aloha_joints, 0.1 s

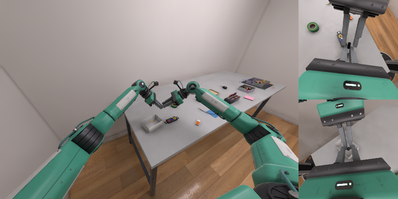R joints 51 59 -39 96 -71 70 -45, 635 -296 179, 26 75 -61, 94 -34 -1, 22. L joints 75 -15 -56 44 -90 80 -59, 643 -275 163, -24 -66 -71, -94 34 1, 8. Torso joints 567. Camera 141 -30 578, 80 -26 -54, -31 -95 0
[1.308, -0.261, -0.970, 0.768, -1.576, 1.400, -1.026, 0.08, 0.894, 1.030, -0.678, 1.680, -1.246, 1.213, -0.790, 0.20, 0.567]

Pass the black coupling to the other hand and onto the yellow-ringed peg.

[1.308, -0.261, -0.970, 0.769, -1.577, 1.400, -1.025, 0.00, 0.888, 1.028, -0.677, 1.680, -1.248, 1.205, -0.796, 0.20, 0.567]
